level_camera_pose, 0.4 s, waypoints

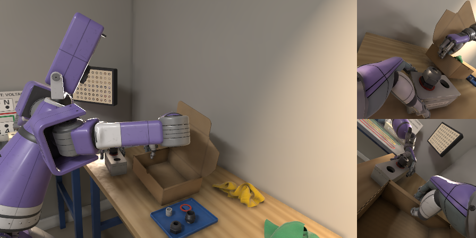R -99 526 1125, 1 99 15, -59 -12 80, 6, tips 15 36 124, 24 58 125, 6 58 125, -10 42 58. L -301 581 1213, 38 54 -75, -89 0 -45, 94, tips 15 8 124, 24 -101 126, 6 -101 125, -10 -40 66. Base. Camera 626, 2 29 96, 100 -6 0
R475632531501599515441488580006t500500500i500500500m500500500r500500500 L425645553538554425411500455094t500500500i500500500m500500500r500500500 B500500500

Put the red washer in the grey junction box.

R473639533506600507440499580000t500506498i499497499m500497498r500499501 Lr500500499
